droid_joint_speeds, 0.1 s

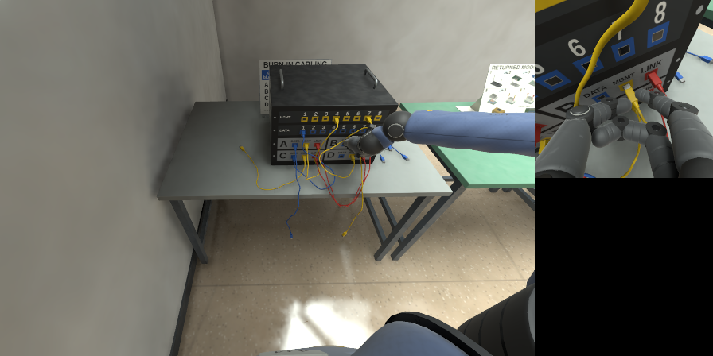R joints 86 73 -107 111 -39 -49 -117, 809 -585 932, 67 -32 -67, -59 -77 -23, 0, tips 0 1 168, 15 27 178, -15 -24 120. Torso joints 756. Base. Head -14 46. Camera 133 -28 1572, 67 -16 -72, -24 -97 0

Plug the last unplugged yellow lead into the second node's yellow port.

[0.00, 0.00, 0.00, 0.00, 0.00, 0.00, 0.00, 1.00, 0.000, 0.000, 0.000, 0.000, 0.000, 0.000, 0.000, 0.000, 0.000, 0.000, 0.000, 0.000, 0.00, 0.00, 0.00]
